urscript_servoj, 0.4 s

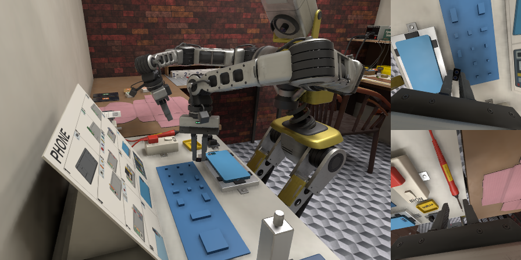R joints 93 30 -93 75 -71 102 -127, 465 -157 87, -34 4 -94, -11 -99 0, 33. L joints 106 26 -114 97 95 -79 -54, 464 124 49, 8 15 -99, 85 -53 -1, 16. Torso joints 317. Base. Camera 743 719 409, -38 -84 -39, -91 41 0
servoj([1.6258, 0.5234, -1.6209, 1.3064, -1.2428, 1.7789, -2.2232]) # right
rq_move(178) # right
servoj([1.8452, 0.4543, -1.9810, 1.6925, 1.6508, -1.3709, -0.9410]) # left
rq_move(219) # left
set_torso([0.317])
set_base([0.000, 0.000, 0.0000])

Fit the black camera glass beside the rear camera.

servoj([1.8503, 0.4991, -1.9591, 1.8205, 1.6525, -1.3015, -1.3586]) # left
rq_move(223) # left
set_base([0.000, 0.000, -0.0001])
